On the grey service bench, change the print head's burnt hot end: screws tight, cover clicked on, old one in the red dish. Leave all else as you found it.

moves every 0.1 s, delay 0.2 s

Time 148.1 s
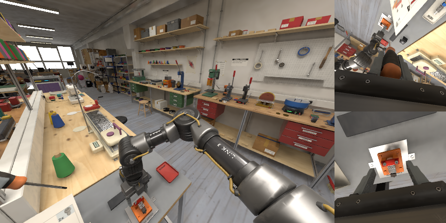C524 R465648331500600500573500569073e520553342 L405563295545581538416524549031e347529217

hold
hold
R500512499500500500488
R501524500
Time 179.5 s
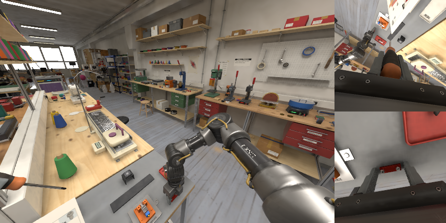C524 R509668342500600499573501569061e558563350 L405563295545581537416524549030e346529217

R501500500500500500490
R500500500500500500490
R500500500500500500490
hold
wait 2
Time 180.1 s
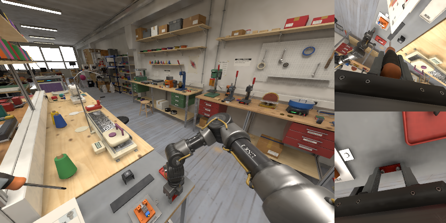C524 R509668342500600499573501569047e557563350 L405563295545581537416524549030e346529217

hold
R500489500
R500476500
R500464500
R497459498
R484463494e486471497
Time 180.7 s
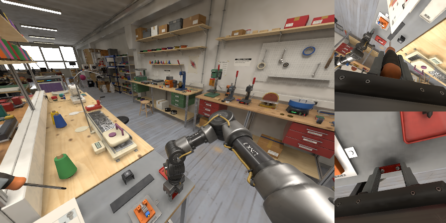C524 R509662342500600499573501569047e558560350 L405563295545581537416524549030e346529217

R469473489
R455486484
R448495482500501500500
R446500481
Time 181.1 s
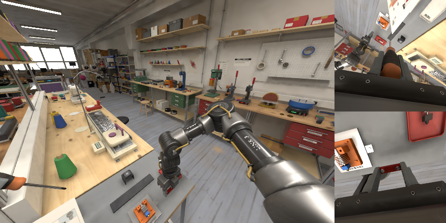C524 R500649339500600499573501569047e553549350 L405563295544581538416523549030e346529217

R447500481
R453501482
R460503485e460503486
R476507491
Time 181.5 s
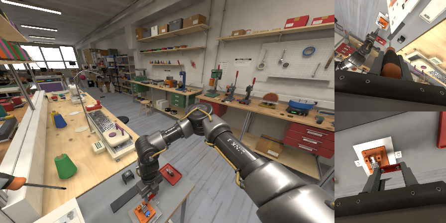C524 R478649331500600499573500568047e533550346 L405563295545581537416524549030e346529217

R491508497
R500506500
hold
R501500500
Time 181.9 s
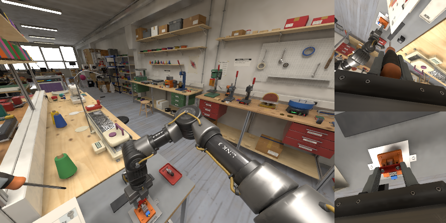C524 R470651329500600499573500568047e522552343 L405563295545581538416524549030e347529217

hold
hold
hold
R501500500500501500500
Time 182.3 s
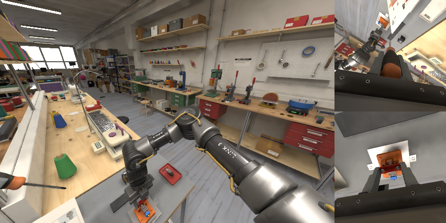C524 R469651328500600499573501568047e521552343 L405562295544581538416523549030e346529217

R501502500
R501506500
R500508500
R500508500
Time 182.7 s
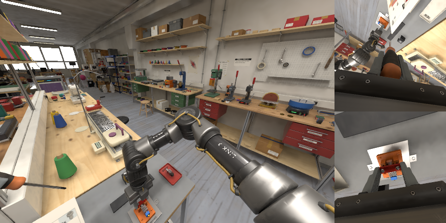C524 R469652328500600499574501568047e521552343 L405563295545581537416523549030e346529217

R500506500
R500506500
R500505500
hold
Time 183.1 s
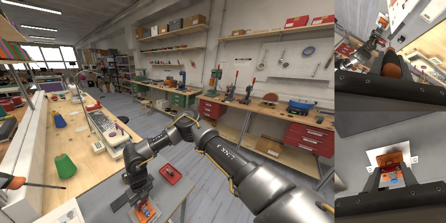C524 R470655328500600499574501568047e521555343 L405563295545581537416524549030e346529217

hold
hold
R501501500499501500515
hold
R501501499500500500500
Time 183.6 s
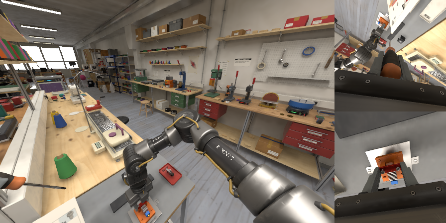C524 R469656329500600499574500568047e520556343 L405563295545581538416523549030e346529217

hold
R500500500
hold
R502495502500501500508
R508483506501502501500
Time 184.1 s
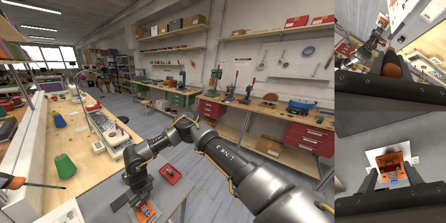C524 R469656328500600499574501567062e520556343 L405563295545581537416524549030e346529217

R517475514503504502500 L507504503499500501500
R529477525505507503500 L522514511496500504500
R538483532506509504500 L536523520494499507500
R543487536506509504500 L542527524493499508500
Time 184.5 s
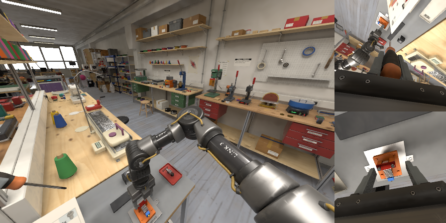C524 R473650331499600501576500565070e526552345 L406563296544582537416524549030e347529218

R544487537507510504500e551486508 L543528524493500508500e524480557
R542486535507510504500e550486504 L541527522493500508500e530481558
R541485533507510504500e551489502 L539526520493499508500e535485559
R541485534507510504500e552492499 L539527520493499508500e540490560
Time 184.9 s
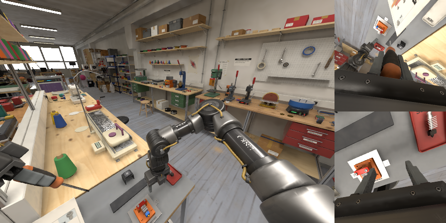C524 R489644345494599511584499554070e545546348 L421574304534589529413519546030e354522239

R542485536507510504500e551493496 L541527522493499508500e544493559
R544486536507510504500e550495494 L541527523493499508500e548496555
R537489530506508503500e542496493 L541526523494499508500e551499550
R521493517504505502500 L540527522494500507500e555502547
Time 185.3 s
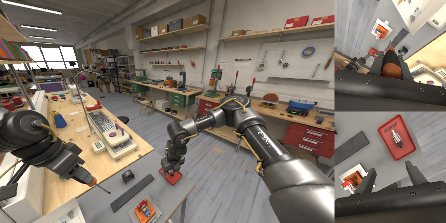C524 R505638358491597521590499543070e568542348 L436584312525595521411514544030e372517264

L539526521494500507500
L537526520493499508500
L538527521493499508500
L539527521494499507500
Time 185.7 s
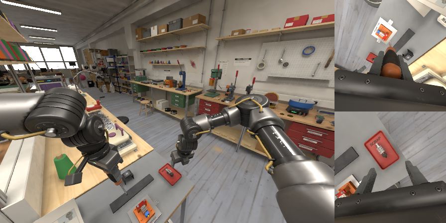C524 R516635367489595528594501534070e578542346 L455597322512599510409507542030e393518283

L534527518495500506500
L520526510497500504500
L506522503
L498515500e501507503
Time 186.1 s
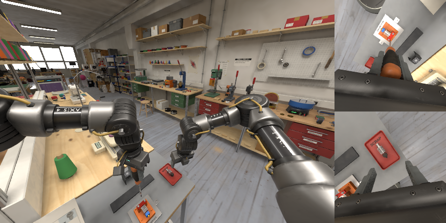C524 R516635367489595529594500534070e578542346 L469607329503600502409502540030e420524296

L496508499
L499503500
L501501500
hold
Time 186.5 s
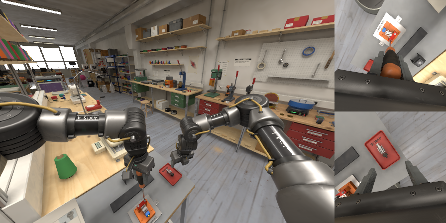C524 R517635367490595529594500534070e579542346 L472616331500600500409500540030e424528298

hold
hold
hold
hold
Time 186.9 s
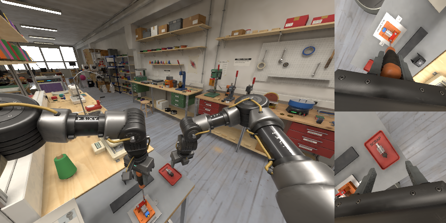C524 R516635367489595528594500534070e578542346 L472616331500600500409500540030e423528298

L501500500
L502500501
hold
hold
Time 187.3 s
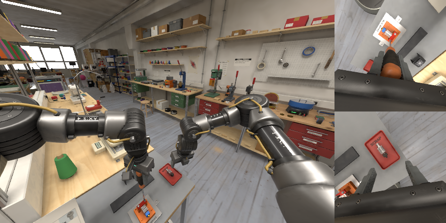C524 R516635367489595529594500534070e578542346 L472616331500600500409500540030e423528298

hold
L499500501
L498502502
L499504502
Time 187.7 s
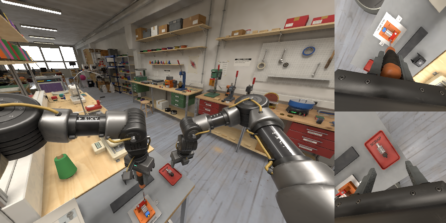C524 R516635367489595529594500534070e578542346 L473616331500600500409500540030e424528298

L499504501
L500505500
L500506499500503500500
L500505499500521500500
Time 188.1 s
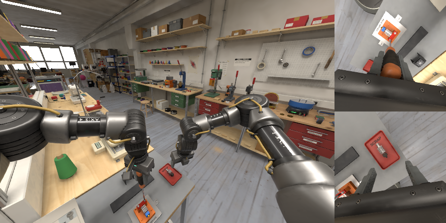C524 R516635367489595529594500534070e578542346 L472618332500600500409500540030e423529299

L500502500500541500500
L500502500500552501500e507488496
L500502500500555501500
L500502500500555500500
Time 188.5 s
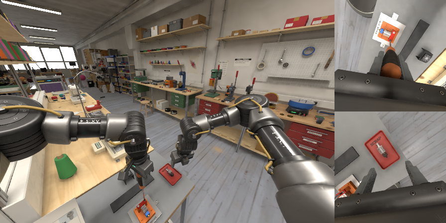C524 R516635367489595529594500534070e578542346 L472619332500600500418500557030e424529299

L500502500500555500500e508487495
L500502500500556500500
L500502499500555501500
L500502499500555501500
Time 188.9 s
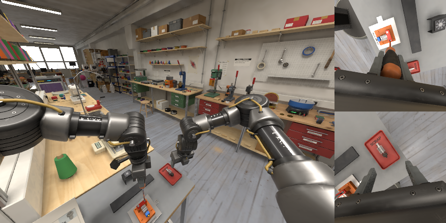C524 R516635367489595529594500534070e578541346 L472619332500600500491500600030e427523297

L500502500500555500500e510487495
L499502500500555500500e508492497
L500501499500556500500
L499501499500555500500e500501500
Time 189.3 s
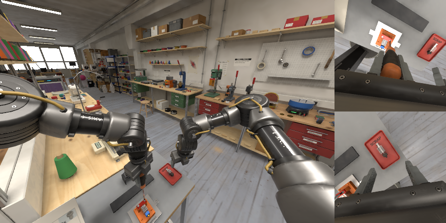C524 R516635367489595529594500534070e578541346 L472619332500600500563500577030e430519295

L500502500500555500500
L499502500500554500500e499502501
L499501500500555500500e500501501
L499502500500554500500e499502501
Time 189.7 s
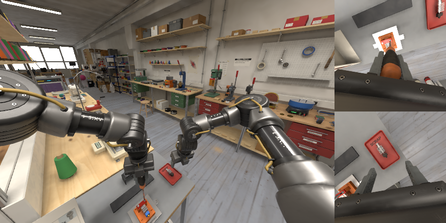C524 R516635367489595529594500534070e578541346 L472619332500600500600500510030e431517294

L500502500500555500500e499502501
L500501500500555500500
L500501500500555500500e499502501
L500502499500554500500
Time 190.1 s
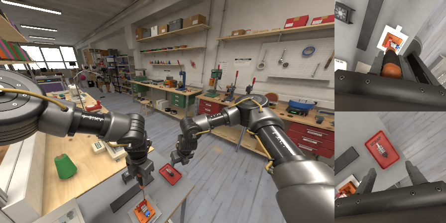C524 R516635367489595529594500534070e578541346 L472619332500600500577500436030e431517294

L499502500500554500500e498502501
L499502500500554500500
L499501500500555500500e499502501
L500502500500554500500e498503501
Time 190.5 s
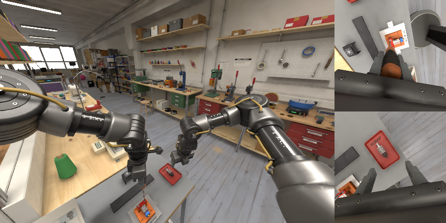C524 R516635367489595529594500534070e578541346 L472619332500600500510500401030e431517294

L499502500499550500500e499503501
L499501500499533500500
L499501500500513500500
L500501499
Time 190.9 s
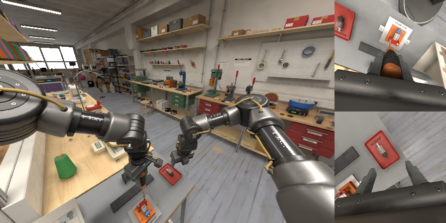C524 R516635367489595529594500534070e578541346 L472619332500600500438500421030e431517294

hold
hold
L499498500
L499495500499496500500
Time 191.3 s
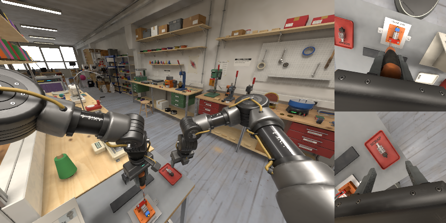C524 R516635367489595529594500534070e578541346 L472619332500600501429500429030e431517294

L500494500499476500500
L500497500500456500500
L500499500500444501500
L500500500500442500500
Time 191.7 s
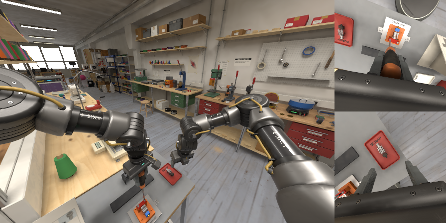C524 R516635367489595528594500534070e578541346 L472617332500600500439500421030e431517293

L500500500500443500500
L499500500500443500500
L500500500500442501500
L500500499500443501500
